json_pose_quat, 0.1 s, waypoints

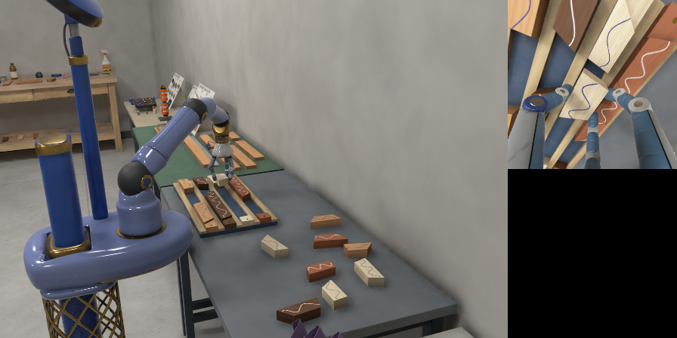R 465 447 94, 0 0 -100, 100 -2 0, 49, tips 0 -42 151, 24 15 150, -24 15 150. Base. Camera -59 -1542 807, 30 90 -32, 95 -32 -3
{"arm": {"position": [0.465, 0.447, 0.094], "rotation": [0.001, 0.714, 0.700, 0.001], "gripper": 0.049, "thumb": [0.000, -0.042, 0.151], "index": [0.024, 0.015, 0.150], "middle": [-0.024, 0.015, 0.150]}, "base": [0.000, 0.000, 0.000]}

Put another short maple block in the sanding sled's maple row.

{"arm": {"position": [0.466, 0.446, 0.095], "rotation": [0.002, 0.717, 0.697, 0.001], "gripper": 0.036, "thumb": [0.000, -0.036, 0.150], "index": [0.023, 0.011, 0.149], "middle": [-0.021, 0.012, 0.149]}, "base": [0.000, 0.008, 0.000]}
